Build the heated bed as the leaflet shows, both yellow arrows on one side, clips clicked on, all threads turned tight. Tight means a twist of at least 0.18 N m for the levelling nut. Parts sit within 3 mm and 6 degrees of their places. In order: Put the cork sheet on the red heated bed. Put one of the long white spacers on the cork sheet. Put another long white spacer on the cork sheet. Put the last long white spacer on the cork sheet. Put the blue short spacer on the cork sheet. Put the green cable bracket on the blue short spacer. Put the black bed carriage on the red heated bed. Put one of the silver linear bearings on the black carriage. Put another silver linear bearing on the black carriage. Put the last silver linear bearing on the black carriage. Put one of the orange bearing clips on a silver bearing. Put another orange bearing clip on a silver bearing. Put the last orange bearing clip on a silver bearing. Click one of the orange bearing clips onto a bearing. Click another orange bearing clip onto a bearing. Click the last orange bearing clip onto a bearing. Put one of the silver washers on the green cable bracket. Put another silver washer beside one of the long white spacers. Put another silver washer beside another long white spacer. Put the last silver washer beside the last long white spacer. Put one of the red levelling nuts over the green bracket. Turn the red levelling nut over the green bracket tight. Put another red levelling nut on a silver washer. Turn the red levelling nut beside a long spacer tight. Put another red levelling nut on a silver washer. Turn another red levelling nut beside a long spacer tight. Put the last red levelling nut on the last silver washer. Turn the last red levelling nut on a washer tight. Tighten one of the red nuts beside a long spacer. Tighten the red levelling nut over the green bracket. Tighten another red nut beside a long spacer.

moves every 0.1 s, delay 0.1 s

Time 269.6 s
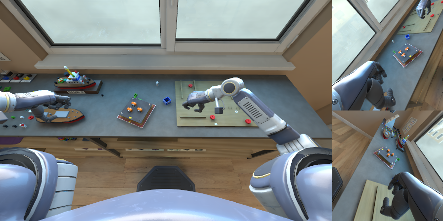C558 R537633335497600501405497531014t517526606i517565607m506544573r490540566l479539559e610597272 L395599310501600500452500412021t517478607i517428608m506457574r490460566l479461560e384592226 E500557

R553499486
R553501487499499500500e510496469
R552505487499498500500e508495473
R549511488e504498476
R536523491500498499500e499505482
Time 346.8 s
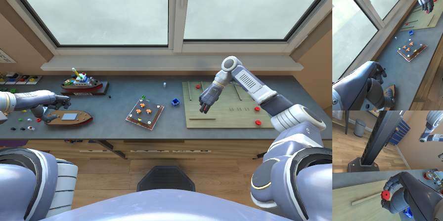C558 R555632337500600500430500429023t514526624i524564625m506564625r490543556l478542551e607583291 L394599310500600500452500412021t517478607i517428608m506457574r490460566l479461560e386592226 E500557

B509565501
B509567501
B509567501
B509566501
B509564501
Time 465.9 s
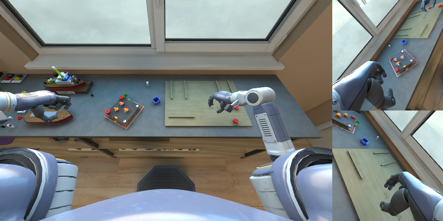C558 R570633339500600500448500585040t514519624i524574626m507575625r490540566l479539560e604611250 L395600310501600500452500412021t517478607i517428608m506457574r490460566l479461560e384592226 E500557

R551499484500481500500
R551500484500481500500
R549503484500481500500
R541512487500481500500
R530521491500483499500
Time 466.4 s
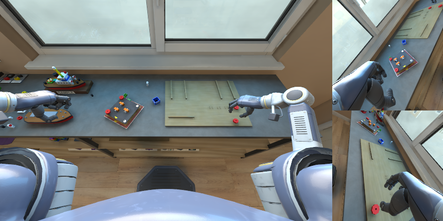C558 R598634331499600501422499562040t514519624i524574626m507575625r490540566l479539560e611604244 L395600310500600500452500412021t517478607i517428608m506457574r490460566l479461560e384592226 E500557

R516522495500488499500
R504518498499494499500e501499503
R500510499
hold
hold
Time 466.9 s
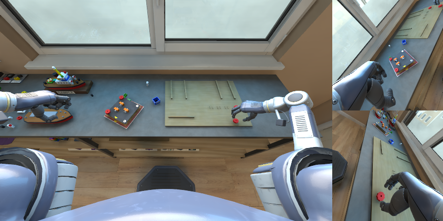C558 R604643330500600500413500550040t514519624i524574626m507575625r490540566l479539560e612602246 L395600310500600500452500412021t517478607i517428608m506457574r490460566l479461560e384592226 E500557

hold
hold
R499499499
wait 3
R500510499501500501500
R499520500
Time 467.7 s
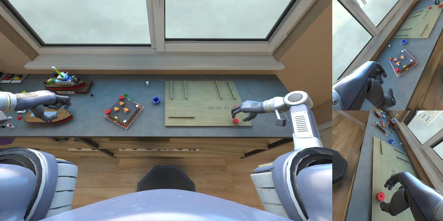C558 R603644330500600500413500550040t514519624i524574626m507575625r490540566l479539560e611603246 L395600310500600500452500412021t517478607i517428608m506457574r490460566l479461560e384592226 E500557

R500520500
R500515499
R500508499
hold
R500500499
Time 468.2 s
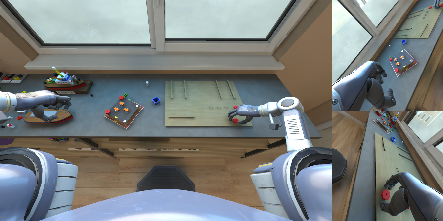C558 R603651330499600500413499550040t514519624i524574626m507575625r490540566l479539560e609606246 L395600310500600500452500412021t517478607i517428608m506457574r490460566l479461560e384592226 E500557

Rt501504500i500495500m500496500
Rt501505500i500494500m500495500
Ri500494500
Rt500504500i500494500m500495500
Rt500503500i500494500m500495500
Rt500503500i500494500m500495500
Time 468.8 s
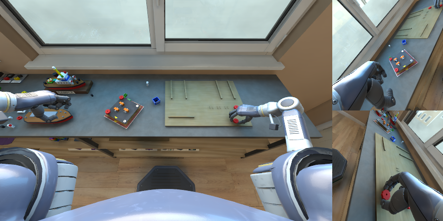C558 R603652330499600500413499550026t515525624i524565626m507567625r490540566l479539560e609606246 L395600310500600500452500412021t517478607i517428608m506457574r490460566l479461560e384592226 E500557

Rt500501500i500494500m500495500
Ri499498500m500499500
Rt500506499i499497499m499499499r500500499l500500499
Rt501511497i499496498m499498498r500500497l500500497
Rt501513497i499495498m500496498l501500497
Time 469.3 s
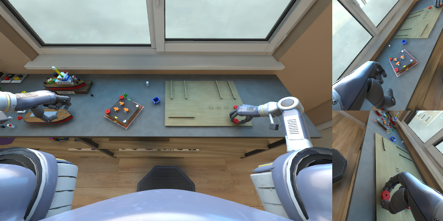C558 R603652330500600500413499550023t515525624i524563626m506565625r490540565l478539558e609606246 L395600310500600500452500412021t517478607i517428608m506457574r490460566l479461560e384592226 E500557

Ri499494498r500500497
Ri499493498m500494499r500500497l501501498
Rl501501498
Rr500500497l500500498
R500498499m500495498r500500497l500500498
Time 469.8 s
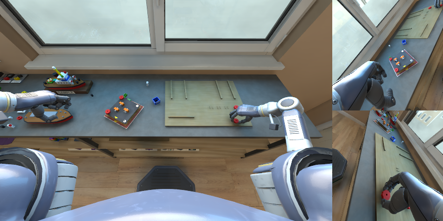C558 R603652330499600500413499550022t515526624i524563626m506565625r490540561l479540555e609606246 L395600310500600500452500412021t517478607i517428608m506457574r490460566l479461560e384592226 E500557

R500490499
R500480499r500501497l500501498
R500470499e509488501
R500464499e512485502
R500467499500499500500r500501499l500501499
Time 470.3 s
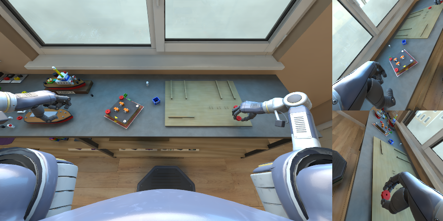C558 R603642330500600501413499550022t515526624i524562626m506565625r490541557l478541552e611603246 L395600310500600500452500412021t517478607i517428608m506457574r490460566l479461560e384592226 E500557

R500473499
R500484499
Rr499501499
hold
hold
B500503500
